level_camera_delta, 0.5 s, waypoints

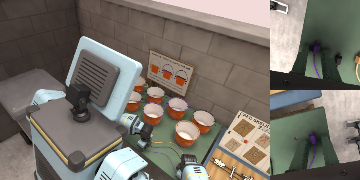R 340 1069 445, 1 100 -1, -66 0 -75, 25. L 117 1069 640, 0 100 0, 64 1 77, 25. Base. Camera 1081, 3 64 77, 100 -5 0

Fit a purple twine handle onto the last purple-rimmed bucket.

R501501499500498500475 L498501500500498500475
